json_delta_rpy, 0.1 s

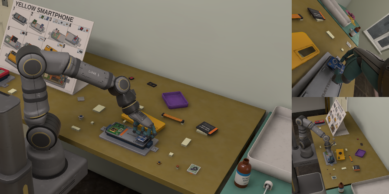R 278 -275 36, 1 0 -100, -2 -100 0, 17, tips 14 18 91, 14 58 92, 5 38 54. Base. Camera -825 -854 991, 75 40 -53, 50 -87 6

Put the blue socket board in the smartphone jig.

{"arm": {"position": {"x": 0.1, "y": 0.2, "z": -1.3}, "rotation": {"roll": -0.2, "pitch": -2.3, "yaw": 0.0}, "grip": 0.02}}
